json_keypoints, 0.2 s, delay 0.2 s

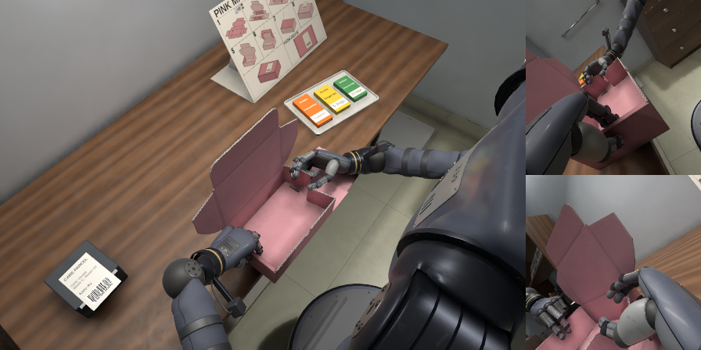R 390 -108 853, 2 100 -6, 95 0 30, 30, tips 18 28 123, 24 73 125, 7 73 125, -10 41 64, -21 39 58. L 375 125 839, 0 -26 -97, 1 97 -26, 9, tips 16 -39 124, 25 -64 128, 5 -64 129, -10 -42 57, -22 -41 52. Base. Camera 136 355 1648, 36 -43 -83, -78 -63 -2
{"right": {"points": [388.1, -227.5, 860.9, 366.2, -107.8, 845.7, 414.4, -107.7, 860.7], "thumb": [18.5, 27.5, 122.8], "index": [23.7, 72.7, 125.2], "middle": [7.2, 73.3, 125.0], "ring": [-9.5, 40.9, 64.0], "little": [-20.9, 39.1, 57.9]}, "left": {"points": [374.9, 155.9, 954.5, 374.8, 138.7, 834.9, 374.6, 110.5, 842.5], "thumb": [16.2, -39.4, 123.8], "index": [25.2, -63.6, 128.5], "middle": [5.3, -63.8, 128.6], "ring": [-9.8, -41.8, 56.8], "little": [-21.7, -41.2, 51.8]}, "base": [0.0, 0.0, 0.000]}

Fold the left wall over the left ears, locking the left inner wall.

{"right": {"points": [387.2, -228.0, 857.2, 362.3, -108.3, 841.0, 416.4, -108.2, 857.2], "thumb": [14.6, 21.3, 123.7], "index": [23.7, 72.0, 125.3], "middle": [5.9, 72.7, 124.9], "ring": [-9.6, 41.0, 64.1], "little": [-20.6, 39.1, 58.0]}, "left": {"points": [369.2, 138.1, 955.0, 373.4, 125.0, 835.4, 373.3, 105.4, 839.2], "thumb": [18.1, -51.6, 119.7], "index": [23.6, -54.8, 126.5], "middle": [5.7, -55.9, 126.6], "ring": [-9.9, -41.7, 56.5], "little": [-21.3, -41.0, 52.0]}}
